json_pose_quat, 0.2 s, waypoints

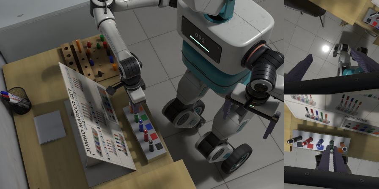R 433 -37 133, 1 1 -100, -24 -97 -1, 11. L 249 330 306, 0 0 -100, 33 -94 0, 128. Base. Camera 820 625 1398, -30 -46 -84, -79 61 -6
{"right": {"position": [0.433, -0.037, 0.133], "rotation": [0.005, -0.993, 0.121, -0.005], "gripper": 0.011}, "left": {"position": [0.249, 0.330, 0.306], "rotation": [0.002, 0.986, 0.168, 0.001], "gripper": 0.128}, "base": [0.000, 0.000, 0.000]}

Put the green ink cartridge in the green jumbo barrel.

{"right": {"position": [0.433, -0.036, 0.117], "rotation": [0.006, -0.993, 0.120, -0.006], "gripper": 0.009}}
